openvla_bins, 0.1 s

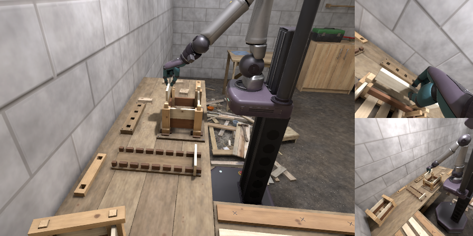R -39 -170 1054, -14 82 56, -98 -19 4, 0, tips 15 36 124, 16 56 125, 7 46 63, -10 42 56, -22 42 50. Base. Camera 606, 3 -86 -51

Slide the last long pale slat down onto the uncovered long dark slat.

128 130 128 128 128 128 0 130 128 128 128 128 128 128 128 128 128 129 127 128 128 128 128 128 128
